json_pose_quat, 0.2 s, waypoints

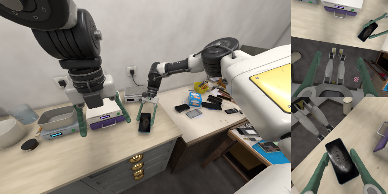R 563 -176 59, -45 44 -78, 69 72 1, 76. L 434 11 279, 0 0 -100, 0 -100 0, 124. Head -22 38. Camera 201 -33 549, 73 -29 -61, -37 -93 0
{"right": {"position": [0.563, -0.176, 0.059], "rotation": [0.309, -0.350, -0.875, -0.129], "gripper": 0.076}, "left": {"position": [0.434, 0.011, 0.279], "rotation": [0.000, 1.000, 0.000, 0.000], "gripper": 0.124}, "head": [-0.383, 0.662]}

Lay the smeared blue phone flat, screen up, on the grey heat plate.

{"right": {"position": [0.586, -0.184, 0.092], "rotation": [0.303, -0.406, -0.850, -0.148], "gripper": 0.067}}
